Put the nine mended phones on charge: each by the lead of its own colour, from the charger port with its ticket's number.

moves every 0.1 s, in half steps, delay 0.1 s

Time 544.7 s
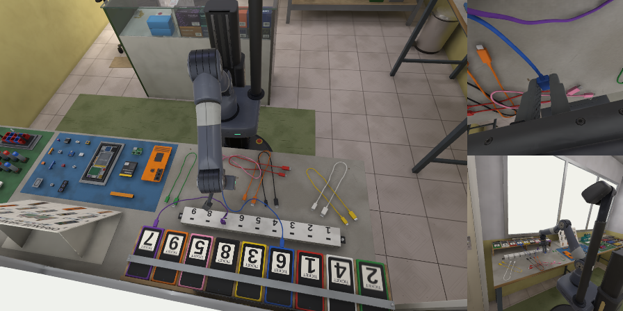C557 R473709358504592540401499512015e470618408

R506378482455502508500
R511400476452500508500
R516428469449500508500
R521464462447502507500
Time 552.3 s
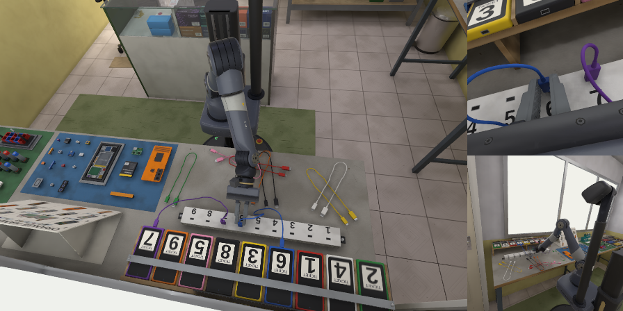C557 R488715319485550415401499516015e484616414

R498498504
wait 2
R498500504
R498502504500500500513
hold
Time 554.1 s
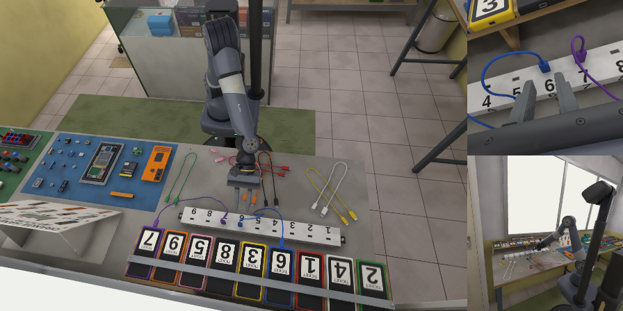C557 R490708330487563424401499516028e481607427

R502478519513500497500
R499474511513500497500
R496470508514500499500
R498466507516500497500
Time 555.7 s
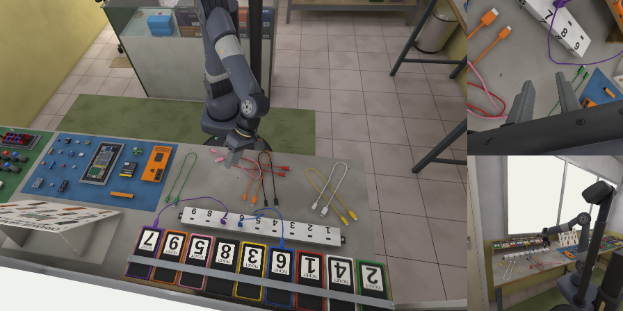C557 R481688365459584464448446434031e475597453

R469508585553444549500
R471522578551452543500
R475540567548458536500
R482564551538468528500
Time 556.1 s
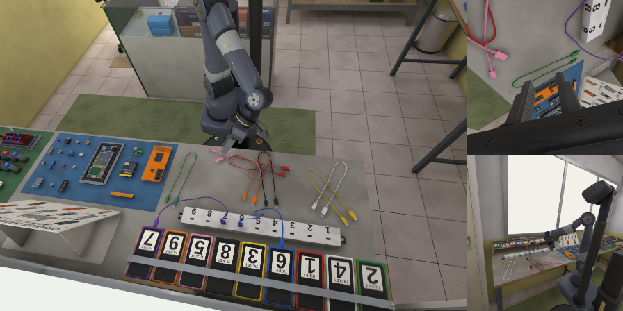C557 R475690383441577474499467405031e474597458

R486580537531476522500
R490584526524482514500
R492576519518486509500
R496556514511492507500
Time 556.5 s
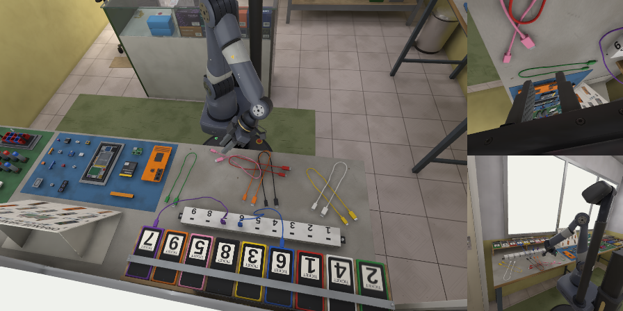C557 R472705392433572480522493403031e481599449

R496536508507496505500
R498518504504498502500
hold
R498502501
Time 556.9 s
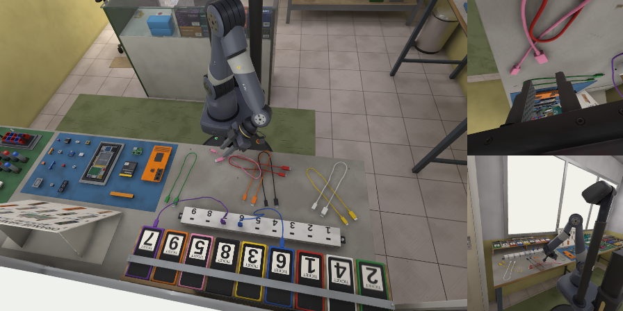C557 R471714394431570481526500404031e486601442

hold
R497504500500498500500
R490516498500494500500
R481530495500492500497
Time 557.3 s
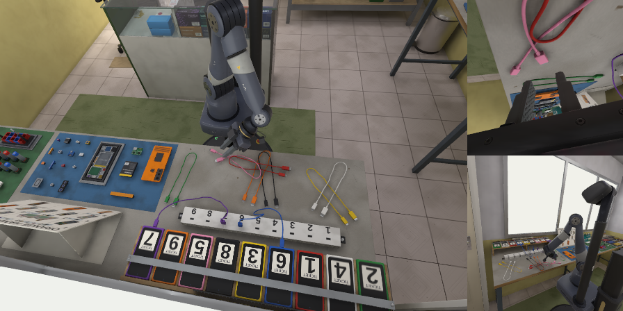C557 R471714394431570481527500404031e486601442

R477542493500490500500
R478548495500490500500
R487538497
R496524501
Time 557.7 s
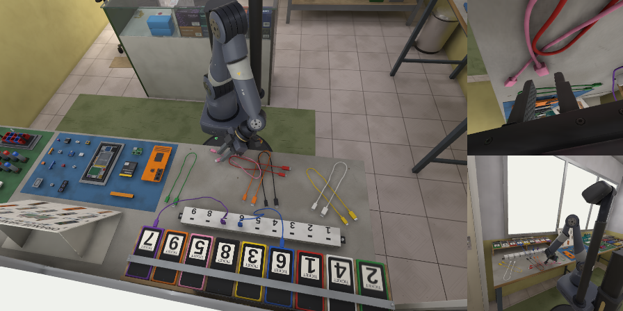C557 R467722392433570476534501406028e488604436

R498510501
R498504501
hold
hold
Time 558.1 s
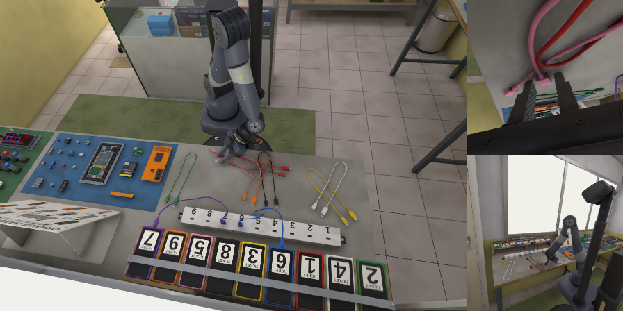C557 R467725392433570476534500406028e490605434

R498502501502500499472
hold
hold
hold
hold
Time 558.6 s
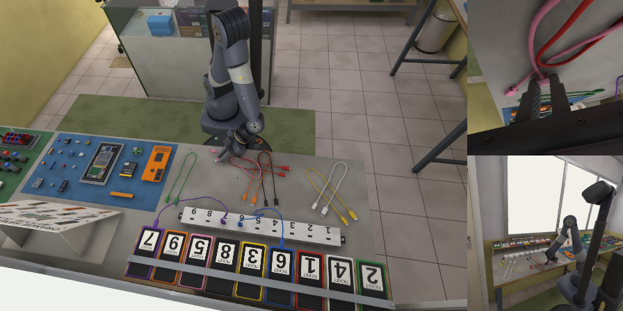C557 R467725392433571477534501406015e489605434

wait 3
R498496501
R500486500
R499466498
R499448496
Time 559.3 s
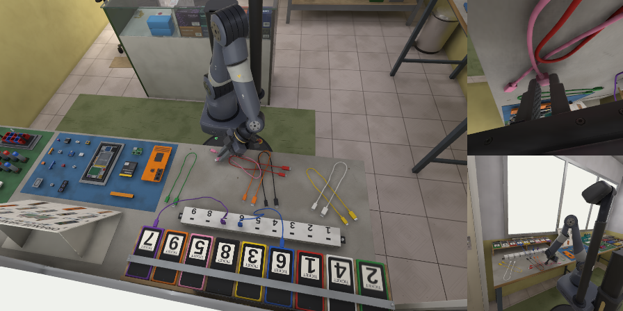C557 R467722392433571476534501406015e489605435

R498422494498498501500
R497402490
R497384487497500500500
R497376484496498498500
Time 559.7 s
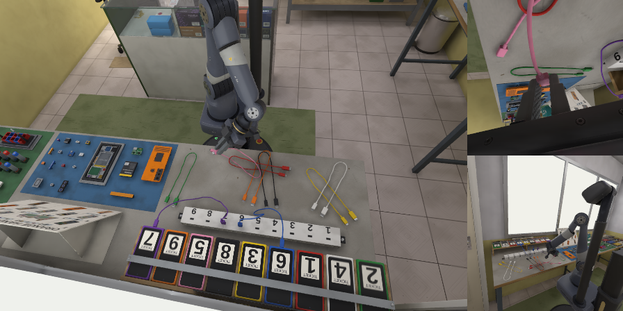C557 R467703390433570475535500406015e480598449

R493374485493496498500
R490370485489496499500
R490374485486496499500
R489374486485494497500
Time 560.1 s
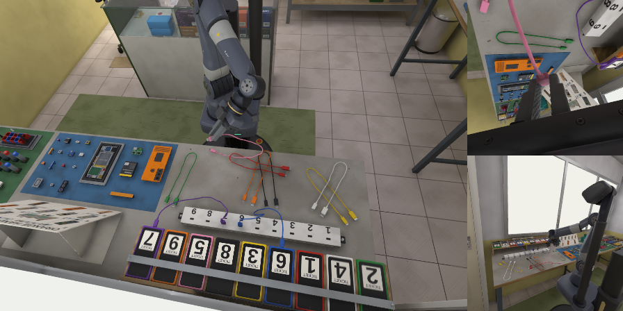C557 R466675387436570469537494408015e468596469

R486374486483494498500
R483374483482494497500
R481374477482492494500
R476378473484492493500
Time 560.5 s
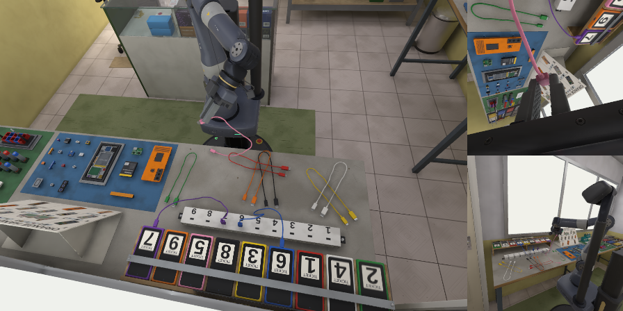C557 R463647383440568458541481411015e461597482

R472378472484492493500
R470378470484492493500
R471380467482492491500
R471382467482492491500
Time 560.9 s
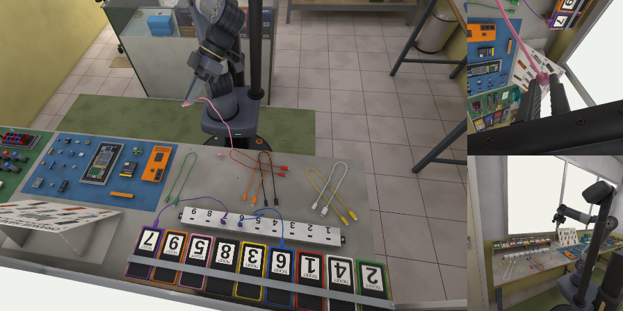C557 R457620377447566446545468417015e461598488

R473394473484494493500
R477410478488494495500
R483436483492496496500
R488462489493498498500
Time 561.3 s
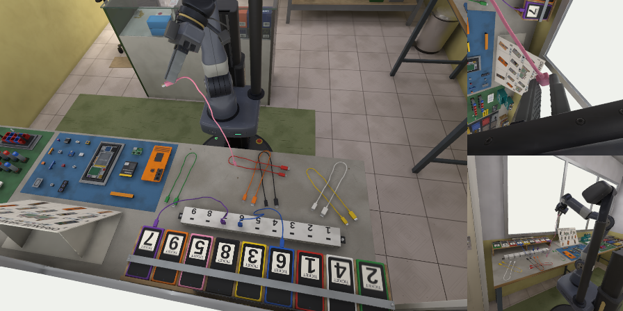C557 R452598372454563438547458423015e465597485

R493484495
hold
hold
R500502500
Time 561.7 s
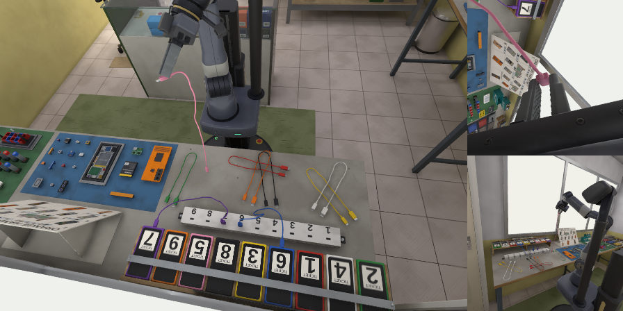C557 R451595371454561436547456424015e466597483

hold
hold
hold
hold
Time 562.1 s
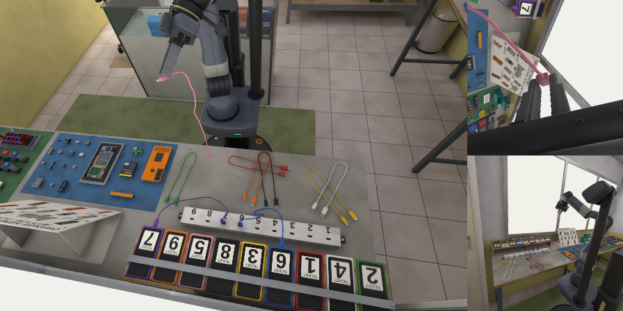C557 R451594371454561436547456424015e466597483

hold
hold
hold
hold
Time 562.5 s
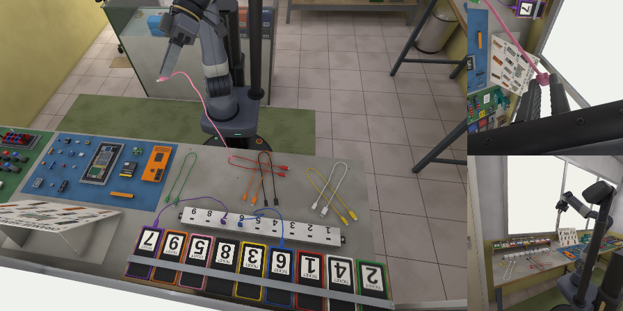C557 R451594371454561436547456424015e466597483

hold
hold
hold
hold
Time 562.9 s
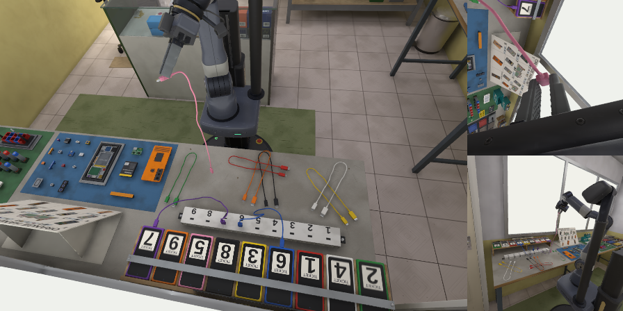C557 R451594371454561436547456424015e466597483

hold
hold
hold
hold
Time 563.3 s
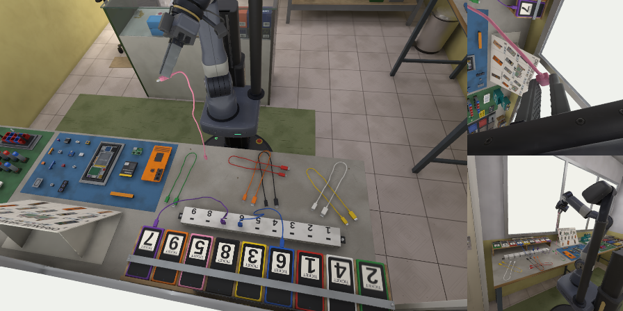C557 R451594371454561436547456424015e466597483

hold
hold
hold
hold
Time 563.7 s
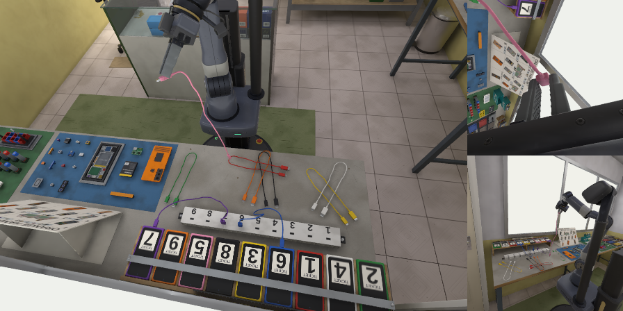C557 R451594371454561436547456424015e466597483

hold
hold
hold
hold
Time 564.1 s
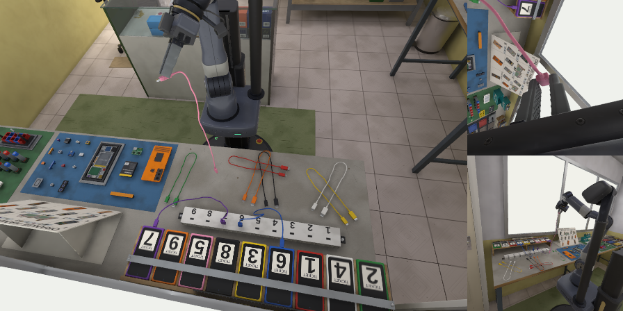C557 R451594371454561436547456424015e466597483

R497504500
R492510499500500497500
R483518498
R479536496502500496500
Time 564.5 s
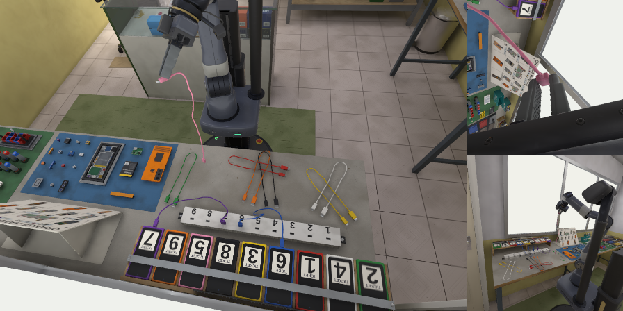C557 R450596370455562436547455424015e466597483

R482556494502500493500
R494580492501500492500
R511598491500498490500
R534610491500496490500
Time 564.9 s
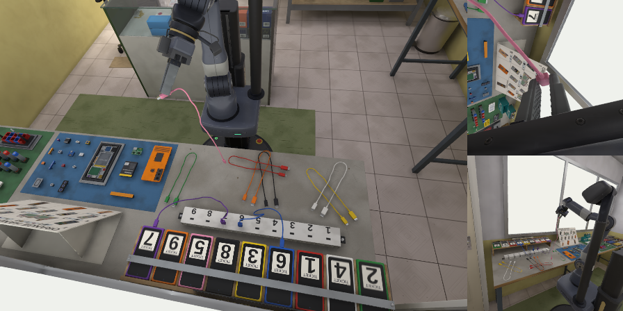C557 R447609369458565436544454423015e467598486

R549618491500494490500
R554618490500496487500
R554614487497498484500
R556608480494506477500
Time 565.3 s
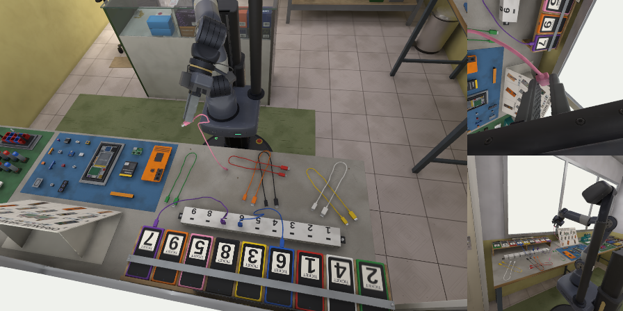C557 R458634367465567435542449425015e465598489

R557598472491514466500
R559594462487524456500
R560588456485532450500
R560584453484536446500
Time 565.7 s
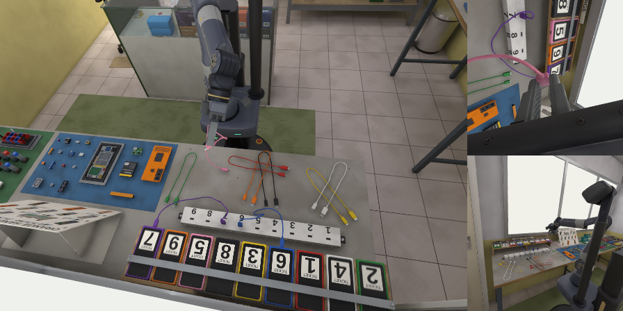C557 R471655360475570433517435426015e465597481

R557578453486536445500
R556574452487538443500
R555568450487542443500
R551556445488544445500
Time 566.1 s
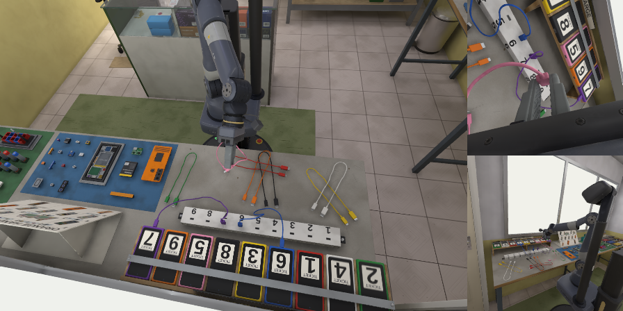C557 R483672349484571431468430435015e469596465

R549546437488550445500
R547534431488554445500
R544526428489556442500
R544524425489558442500
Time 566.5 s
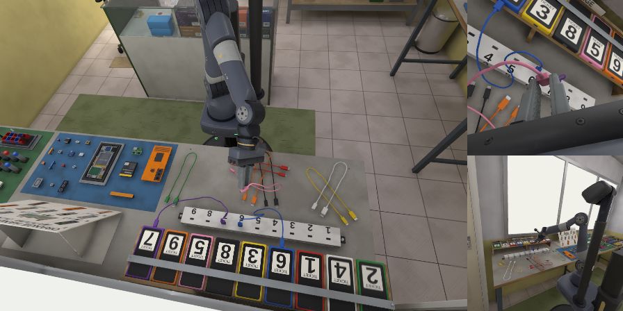C557 R494681335487571431423449462015e476598448

R546526424489560442500
R540534431488556445500
R528542443489548452500
R516556463492534465500
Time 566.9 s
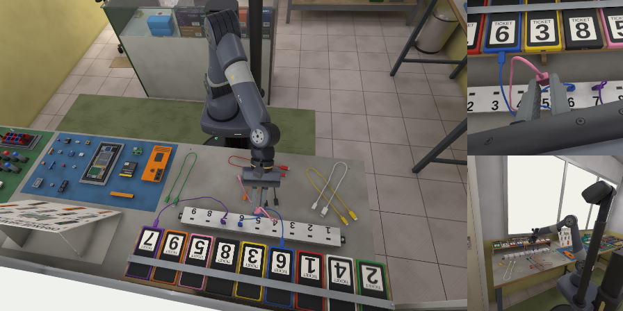C557 R504688319487571431401485504015e483605431

R503568482495520478500
R493576498497510490500
R486576509
R486564511
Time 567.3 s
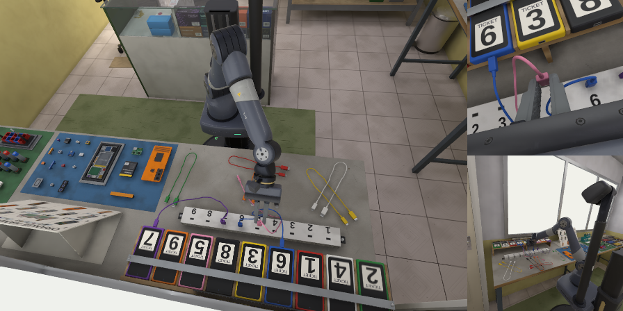C557 R505703315487570430402499518015e487611421

R488552510
R494534508
R497518505
hold
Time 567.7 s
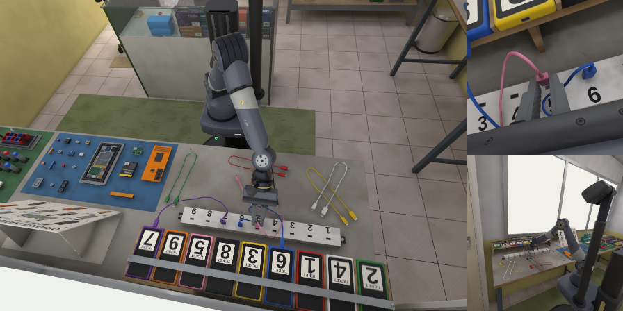C557 R503712317487570430402499518015e488614417

R497502503
hold
hold
R500506503
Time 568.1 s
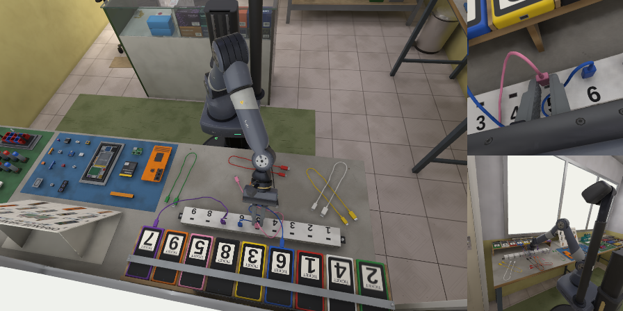C557 R503713317487570430402499518015e488615417

R500508503
R500510503
R498508501
R498510501
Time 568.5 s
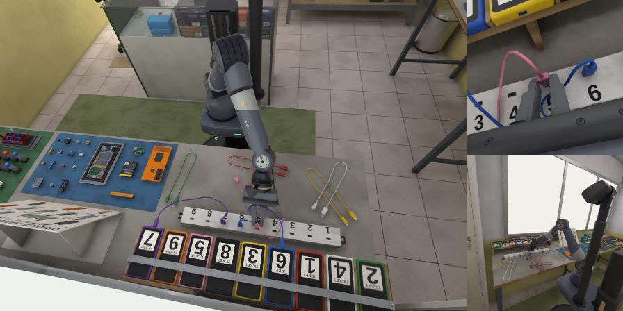C557 R503714317487570430402499518015e489615416

R498508501
R498506501
hold
hold
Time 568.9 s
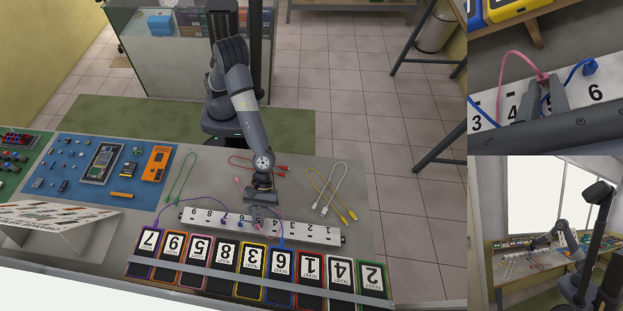C557 R503715317487570430402499518015e489616415

R498516501
R497526500
R497528500
R496530498
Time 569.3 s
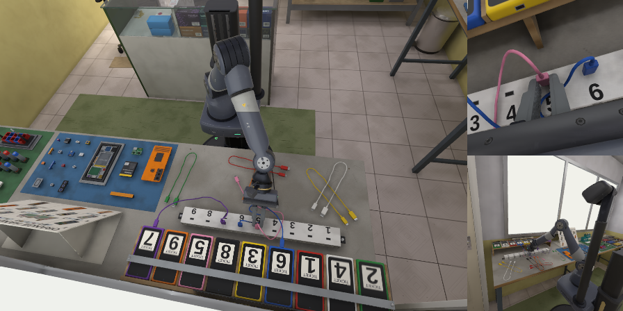C557 R503717317487570429402499518015e489616415

hold
hold
R497512500
R498504501
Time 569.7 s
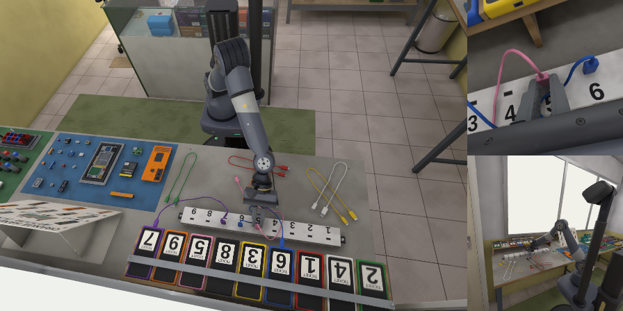C557 R503717317487569429402500518015e489617414

R497500503
R497498503
hold
hold
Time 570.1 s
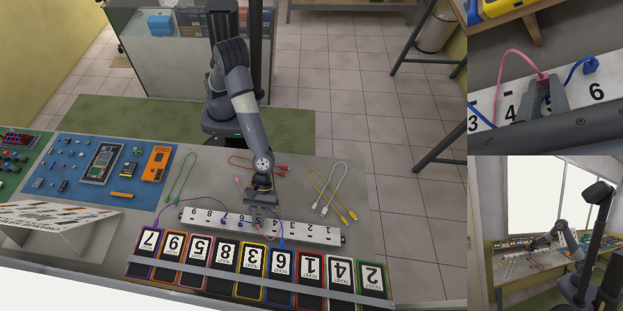C557 R503717317487571430402500518015e489616415

R498500501
R498502501500500500513
hold
hold
hold
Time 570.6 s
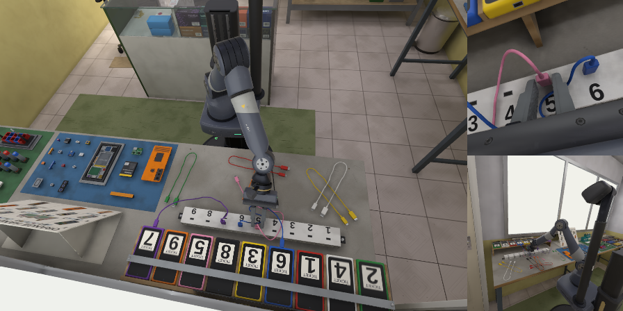C557 R503717317487571430402500518026e489616414

R498500504
R499496508503500500500
R500490513504500499500
R502480522506500498500
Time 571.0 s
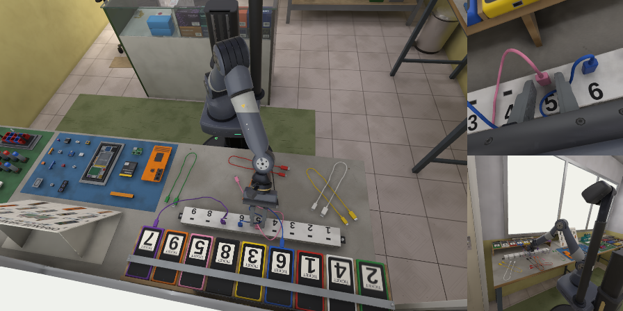C557 R503717317487571431402499518028e489616415

R504472530509500498500
R505460537514500499500
R504448543520500496500
R504438540522500495500
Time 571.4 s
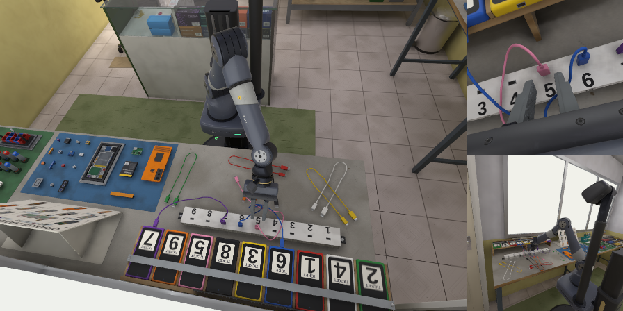C557 R504710323488576436402499518028e487611421

R505432535525500495500
R505434525525500495500
R504438517525500495500
R500454510517500496500
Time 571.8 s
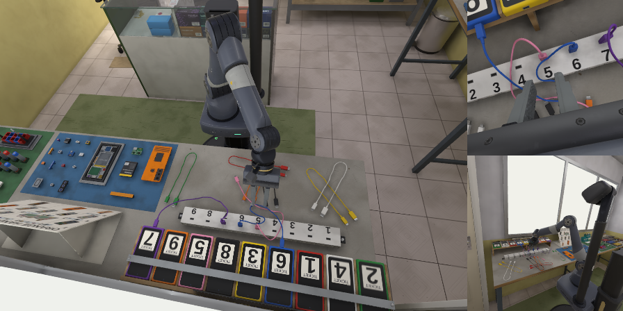C557 R505696330490586450402499518028e484606429

R498472507512500498500
R498486504
hold
hold
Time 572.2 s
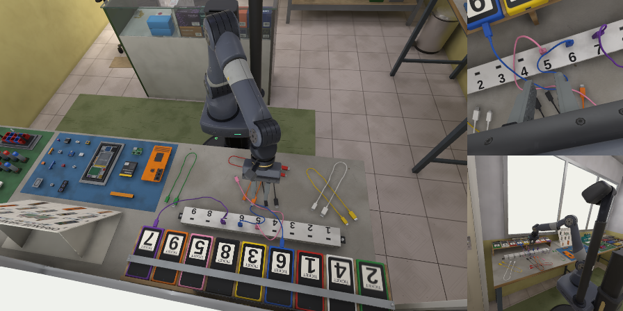C557 R505689332492591459402499518028e483605430

hold
hold
hold
R496502501
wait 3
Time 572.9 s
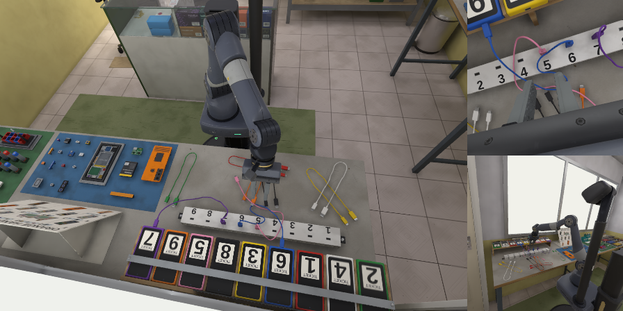C557 R505689332492591459402499518028e483605430

B500504500
B500513500
R501502502 B501526500
B501538500
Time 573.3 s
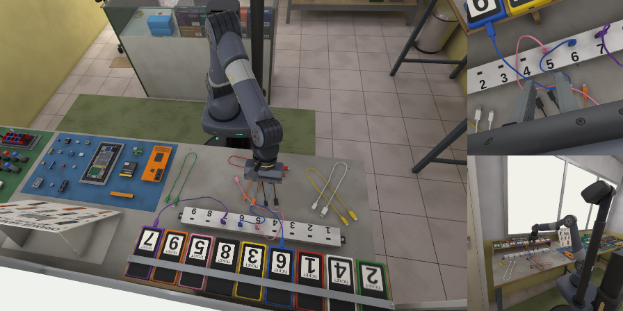C557 R508689331492591459402499518028e485605430

B501548499
B502556499
B502561499
B502564499
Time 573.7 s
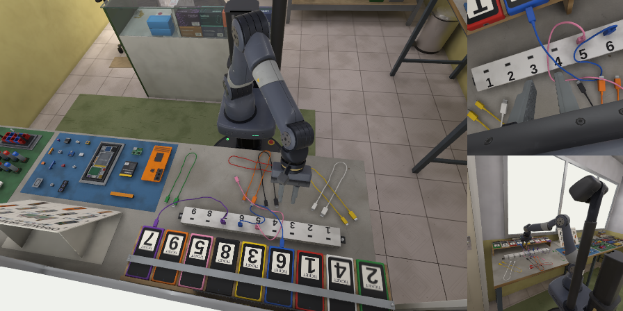C557 R530689327492591459402499518028e504605427

B501561499
B501555500
B501547500
B502538500
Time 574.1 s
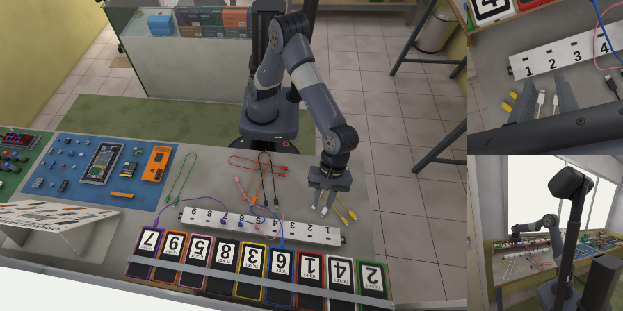C557 R555689323491591459402499518028e530605422

B501526500
B500513500
hold
hold
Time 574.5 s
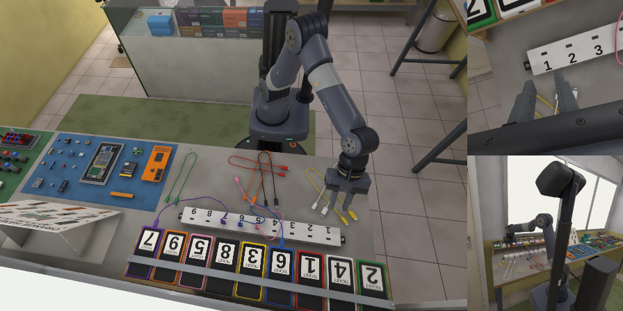C557 R564689321491591459402499518028e542605420

hold
hold
hold
hold
